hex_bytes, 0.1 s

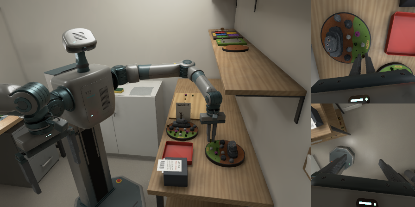R -332 459 479, 0 100 0, -55 0 -83, 128. L 271 721 965, 0 100 1, -100 0 -2, 15. Base. Camera 780, -3 44 90, 100 6 0

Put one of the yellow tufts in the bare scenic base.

8008008008008008000008037FD80B800800800E61800800800
